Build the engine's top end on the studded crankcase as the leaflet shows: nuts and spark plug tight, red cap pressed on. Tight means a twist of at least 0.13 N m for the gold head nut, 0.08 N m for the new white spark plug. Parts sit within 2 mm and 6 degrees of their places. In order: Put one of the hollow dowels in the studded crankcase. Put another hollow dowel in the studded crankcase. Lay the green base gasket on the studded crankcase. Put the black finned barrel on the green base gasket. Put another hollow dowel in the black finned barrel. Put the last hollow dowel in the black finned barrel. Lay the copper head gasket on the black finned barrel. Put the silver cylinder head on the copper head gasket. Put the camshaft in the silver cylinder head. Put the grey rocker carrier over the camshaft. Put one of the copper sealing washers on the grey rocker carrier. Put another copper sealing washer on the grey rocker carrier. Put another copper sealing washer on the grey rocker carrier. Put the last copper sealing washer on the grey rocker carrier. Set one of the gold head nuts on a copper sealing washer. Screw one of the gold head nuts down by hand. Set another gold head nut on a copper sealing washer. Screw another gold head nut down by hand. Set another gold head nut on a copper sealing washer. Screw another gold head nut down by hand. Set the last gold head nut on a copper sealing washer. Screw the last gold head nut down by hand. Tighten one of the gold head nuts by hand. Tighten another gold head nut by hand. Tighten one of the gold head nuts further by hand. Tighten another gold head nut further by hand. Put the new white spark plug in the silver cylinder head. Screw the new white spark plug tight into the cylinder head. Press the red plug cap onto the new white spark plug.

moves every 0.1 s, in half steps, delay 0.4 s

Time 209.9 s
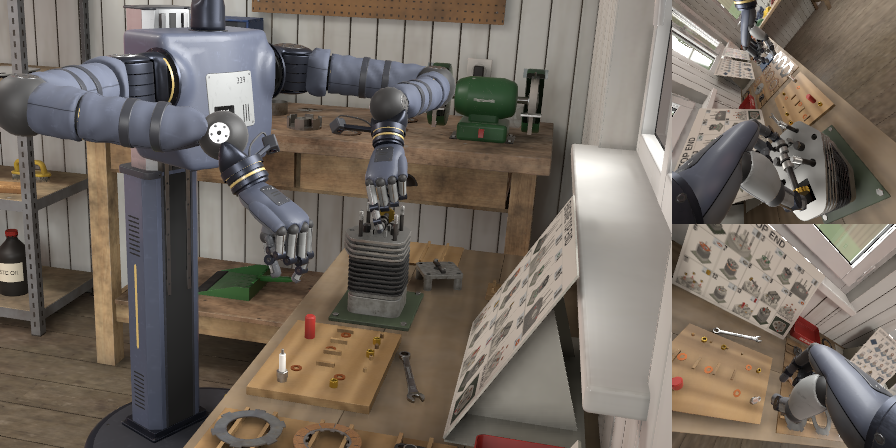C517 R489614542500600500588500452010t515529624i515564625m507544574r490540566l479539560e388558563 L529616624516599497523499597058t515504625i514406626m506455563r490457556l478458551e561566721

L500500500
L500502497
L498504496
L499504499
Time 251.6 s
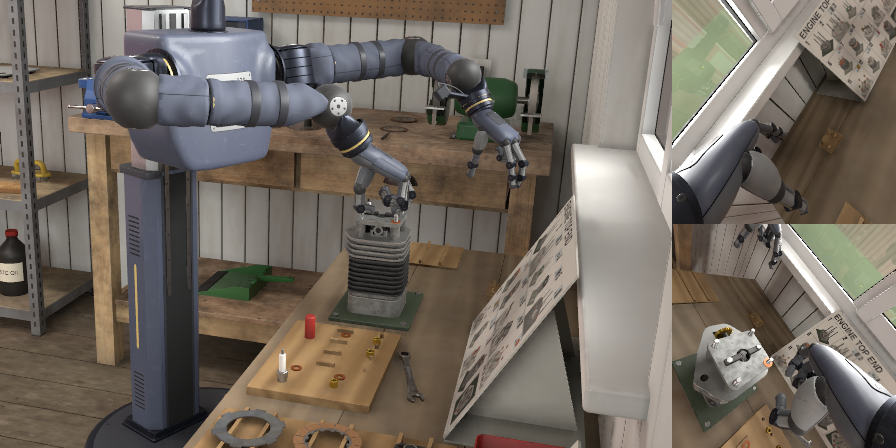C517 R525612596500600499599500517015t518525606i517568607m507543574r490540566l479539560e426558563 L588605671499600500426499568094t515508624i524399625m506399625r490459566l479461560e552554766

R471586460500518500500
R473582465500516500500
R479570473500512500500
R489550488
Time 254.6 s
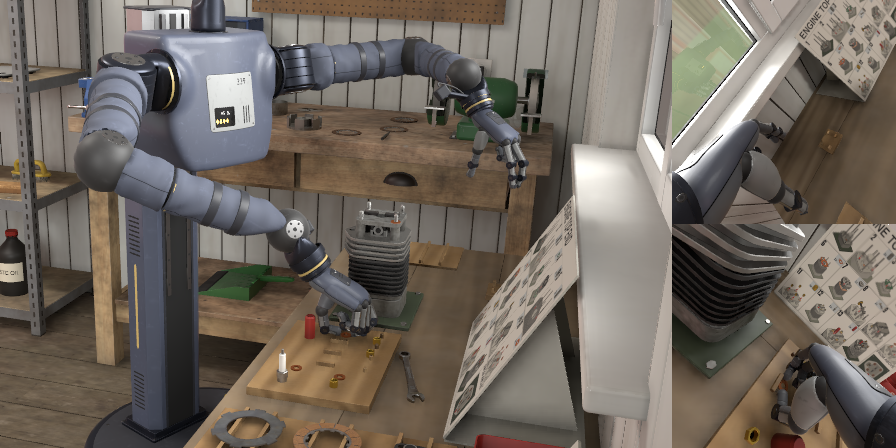C517 R513658580500600500600500492006t518531606i518561607m507543574r490540566l479539560e417579564 L588605671499600500426499568094t515508624i524399625m506399625r490459566l479461560e552554766

Rm500500497l501500497
R499502499t501503499m500500497r500500497
Ri501496499m500500497r500500497l501501497
Rm500500497
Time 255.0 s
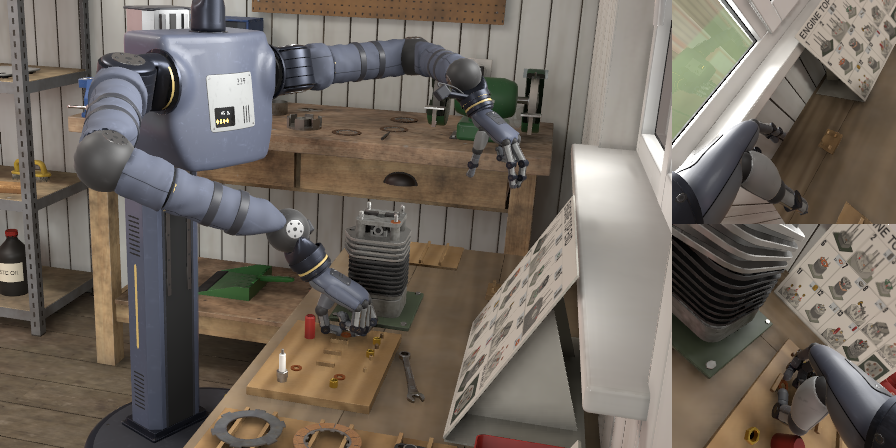C517 R513658580500600500600500492005t517532606i518560607m507543573r490540564l479539558e417579564 L588605671499600500426499568094t515508624i524399625m506399625r490459566l479461560e552554766

Rt500504498m500500497r500500497l500500498
Rm500500497r500501498l500500498
R497500500e501492499
R499490501m500501498r500501498l500501498
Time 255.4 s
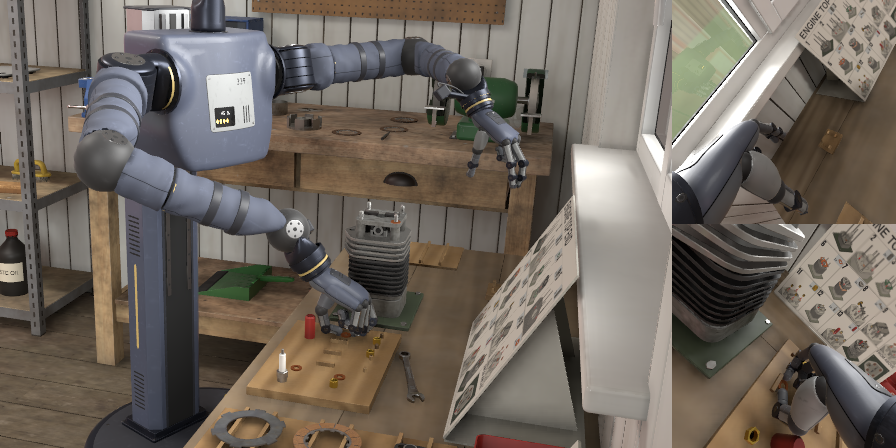C517 R513658580500600500600500492005t518532606i518560608m507543569r490540561l479540555e417579564 L588605671499600500426499568094t515508624i524399625m506399625r490459566l479461560e552554766

R500474500
R501446501t500503499r500501499l500501499
R502426507500498500500t500502499r500501500
R507414522500494500500i500497499m500500501r500500502l500500501
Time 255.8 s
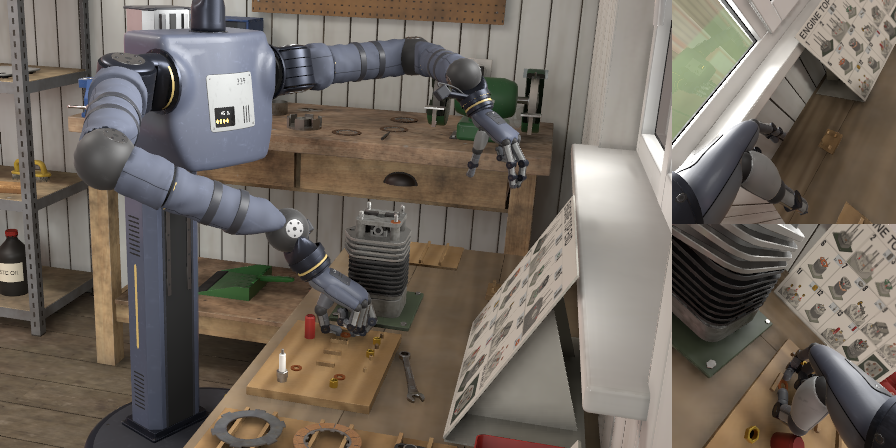C517 R513657580500600500600500492005t517533606i518560608m507544566r490541558l479540553e417578563 L588605671499600500426499568094t515508624i524399625m506399625r490459566l479461560e552554766

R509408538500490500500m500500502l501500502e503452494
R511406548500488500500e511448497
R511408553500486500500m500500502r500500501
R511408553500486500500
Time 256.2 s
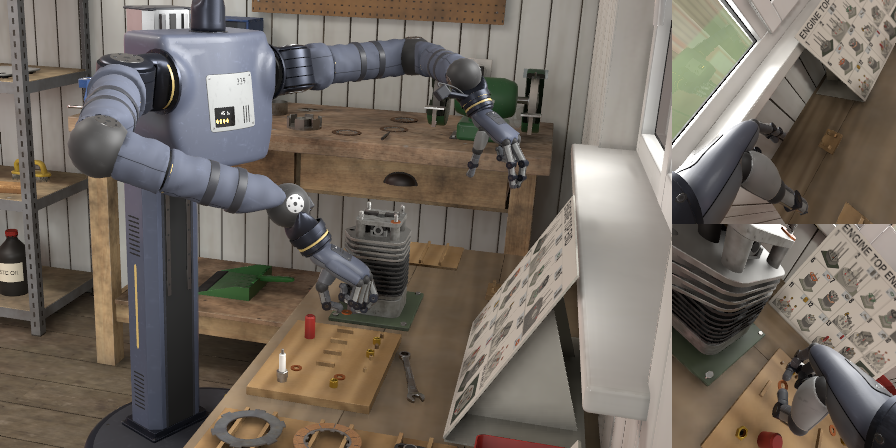C517 R514642583500600500600500494005t517532607i518560608m507544565r490542558l478541552e416571562 L588605671499600500426499568094t515508624i524399625m506399625r490459566l479461560e552554766

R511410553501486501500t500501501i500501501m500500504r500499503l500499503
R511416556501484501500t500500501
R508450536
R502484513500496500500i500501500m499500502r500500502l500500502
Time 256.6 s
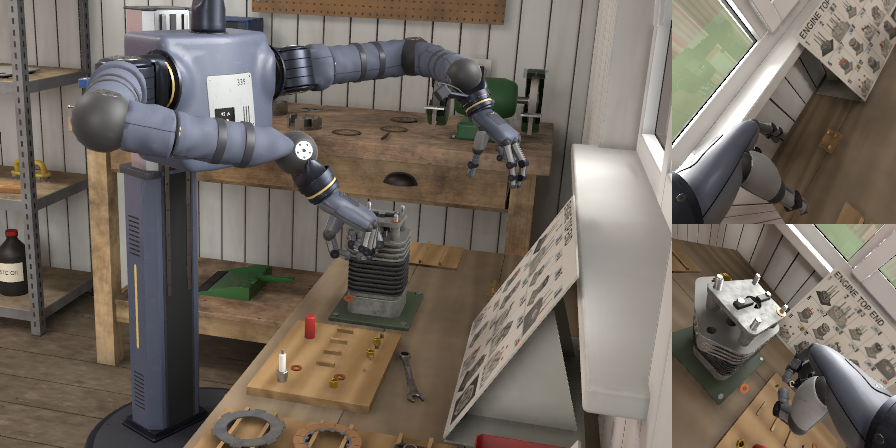C517 R516622594500600500600500504002t517534605i518558607m507544568r490541560l479541554e418561562 L588605671499600500426499568094t515508624i524399625m506399625r490459566l479461560e552554766

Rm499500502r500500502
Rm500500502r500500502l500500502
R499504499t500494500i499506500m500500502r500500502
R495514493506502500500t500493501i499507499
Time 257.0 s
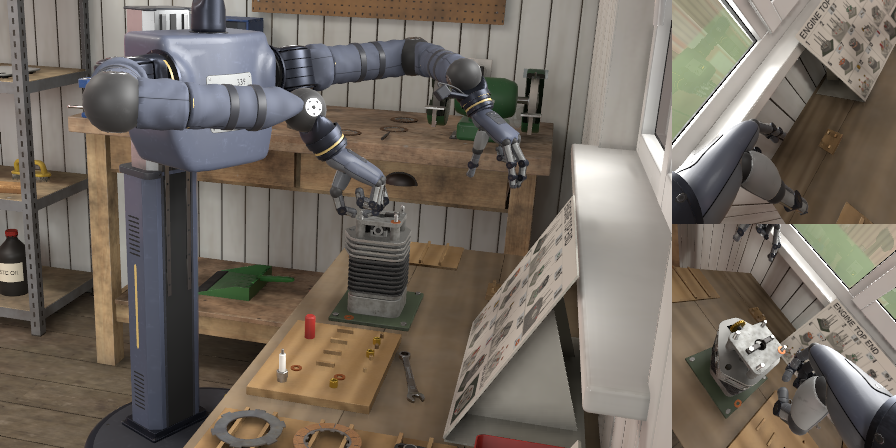C517 R518610602500600500599500512002t517534606i518559608m507544571r490540563l479540557e422556563 L589605671499600500426499568094t515508624i524399625m506399625r490459566l479461560e552554766

R491530483511504502500l500499501
R484552472517508502500t500497500
R483570471521510500500i500501500
R486584479518508500500
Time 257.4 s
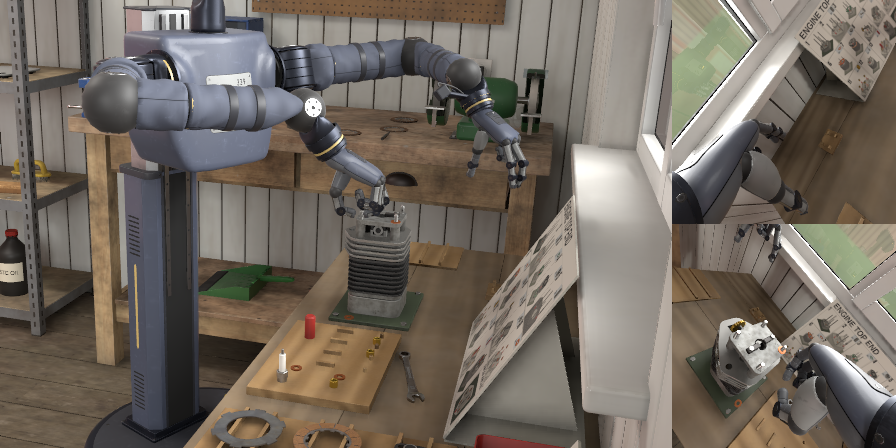C517 R517611601500600502599500511009t517530607i518564608m506544574r490540565l478540559e421557562 L588605671499600500426499568094t515508624i524399625m506399625r490459566l479461560e552554766

R491590492516506501500e493542502
R497592503511504499500l501500500
R499590510507502501500
R501582514504502501500
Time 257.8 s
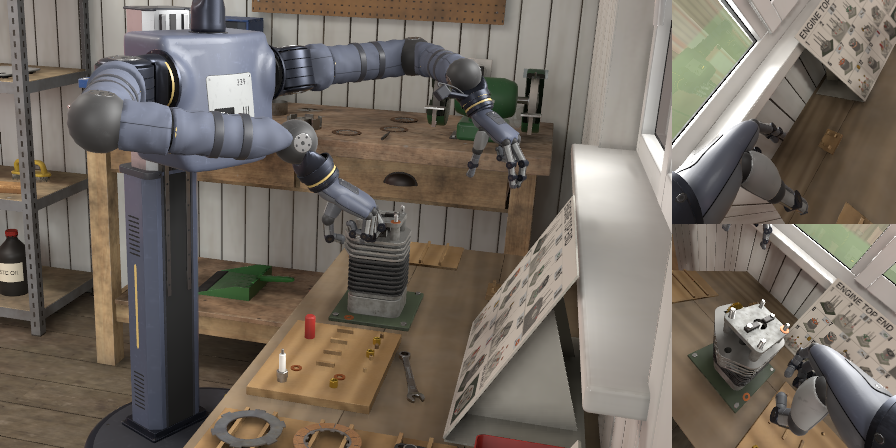C517 R514626596499599516600500505013t517527607i518567607m506544574r490540566l478539560e415566561 L588605671499600500426499568094t515508624i524399625m506399625r490459566l479461560e552554766

R502566513
R502546513
R502528510
R500514506
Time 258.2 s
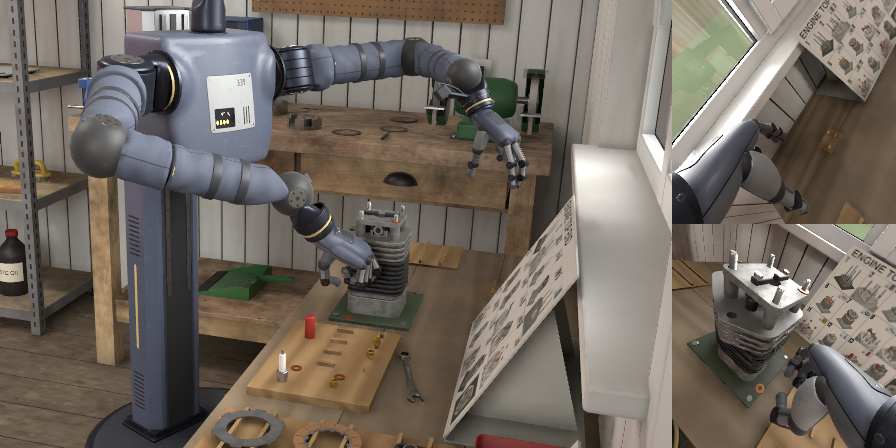C517 R514646598499598522600500503013t517527606i518567607m506544574r490540566l479539560e417576563 L588605671499600500426499568094t515508624i524399625m506399625r490459566l479461560e552554767

hold
R500500500
hold
R501502501
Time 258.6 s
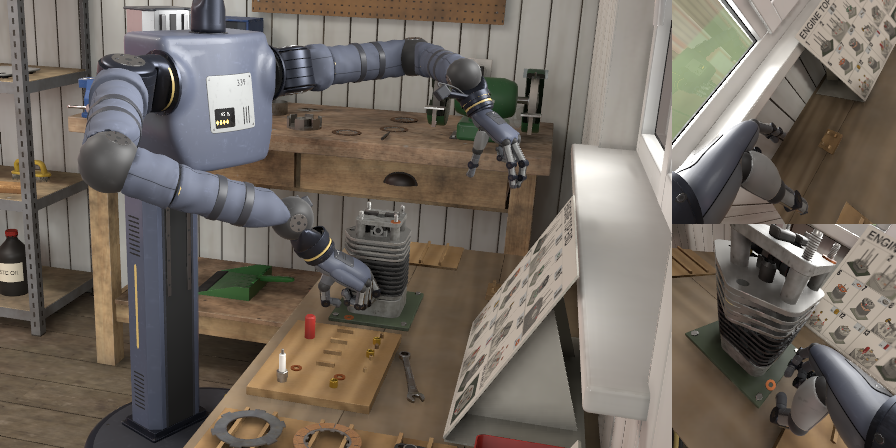C517 R514653600499597522600500503013t517527606i518567607m506544574r490540566l479539560e419580564 L588605671499600500426499568094t515508624i524399625m506399625r490459566l479461560e552554766

R502510507501500499500
R503520511
R503522511e514508505
R503522511500502500500
R502518510
R500514506
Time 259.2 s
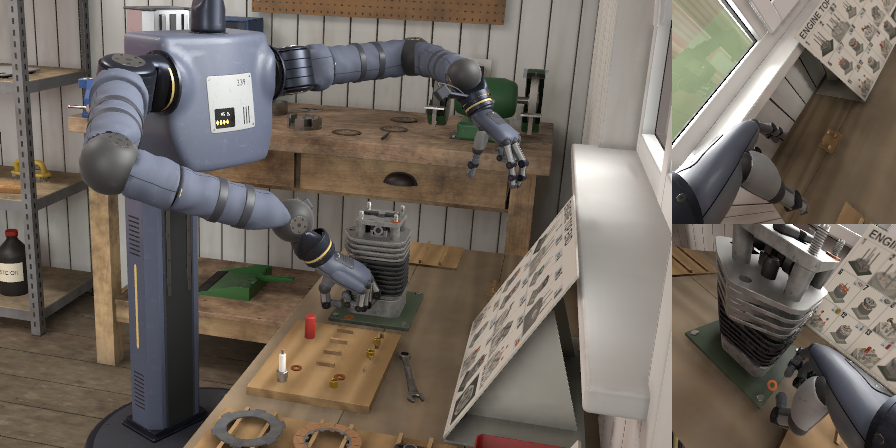C517 R514655601500597523600500503013t517527606i518567607m506544574r490540566l479539560e419582564 L588605671499600500426499568094t515508624i524399625m506399625r490459566l479461560e552554766

hold
hold
hold
Rt500505500i500496500
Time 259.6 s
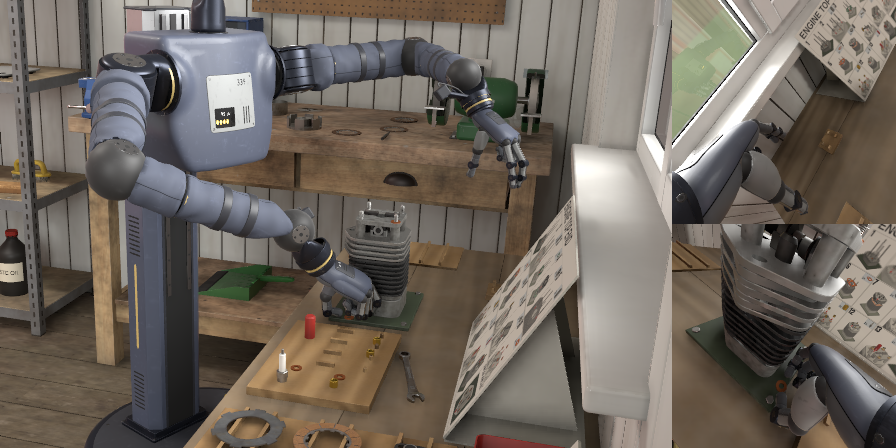C517 R515659604500597523600500502013t517527606i518567607m506544574r490540566l479539560e421583565 L588605671499600500426499568094t515508624i524399625m506399625r490459566l479461560e552554766

hold
Ri500495500
Ri500495500
R500502500
Rt500501500i500498500
